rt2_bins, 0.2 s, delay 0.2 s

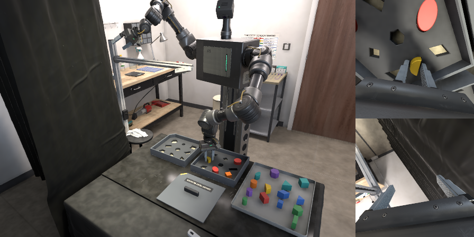R 528 -471 657, 60 -62 -50, 80 44 41, 110. L 382 173 37, 0 0 -100, 87 -49 0, 31. Base. Camera 1201 874 815, -58 -69 -43, -75 66 -4

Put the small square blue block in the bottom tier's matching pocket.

0 128 128 128 128 128 128 0 128 152 147 128 128 142 184 128 128 128
